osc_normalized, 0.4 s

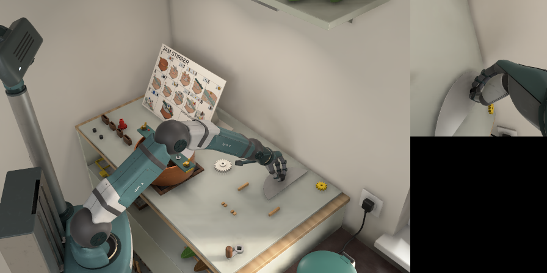R 716 281 38, 32 -25 -91, 62 79 1, 14, tips 15 31 124, 24 58 125, 6 63 125. Base. Camera 261 -898 1270, 12 76 -64, 98 -18 -4

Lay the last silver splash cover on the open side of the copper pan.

[-0.128, -0.030, 0.000, 0.003, 0.000, 0.006, 0.99, 0.000, 0.000, 0.000, 0.000, 0.000, 0.000, 0.000, 0.000, 0.000, 0.000, 0.000, 0.000]
